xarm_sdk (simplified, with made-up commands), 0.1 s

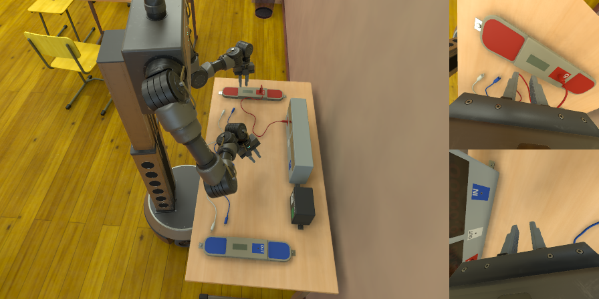R 404 -127 77, 48 -12 -87, -81 -44 -38, 24. L 400 370 95, 1 -21 -98, 99 14 -2, 24. Base. Camera 198 -904 1248, 4 58 -81, 100 -7 0
right.set_servo_cartesian([403.9, -126.7, 77.0, -156.3, -17.8, -68.9])
right.set_gripper_position(185)
left.set_servo_cartesian([399.6, 370.0, 95.2, -179.0, 11.9, 98.1])
left.set_gripper_position(186)
base.move(0.0, 0.0, 0.0)

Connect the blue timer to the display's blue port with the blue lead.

right.set_servo_cartesian([372.2, -174.3, 74.1, -160.3, -17.9, -77.6])
left.set_servo_cartesian([380.9, 351.8, 97.4, -177.7, 4.1, 91.7])
base.move(0.1, 0.0, 0.0)
